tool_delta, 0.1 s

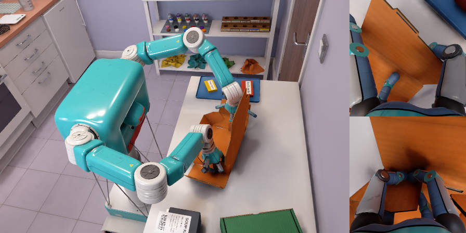R 78 962 633, 29 95 -11, -41 23 88, 3, tips 0 -10 121, 7 0 118, 0 7 118, -6 0 118. L 193 949 941, 16 92 35, 39 -39 84, 46, tips 0 30 111, 92 0 112, 0 -29 111, -96 0 108. Base. Camera 973, -8 71 70, 99 11 0

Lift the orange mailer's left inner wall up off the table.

R505504514499502499497t500517489i480500486m500479485r519500486 L499495504477500500496t500499500i504500496m500503499r500500500 B500500500
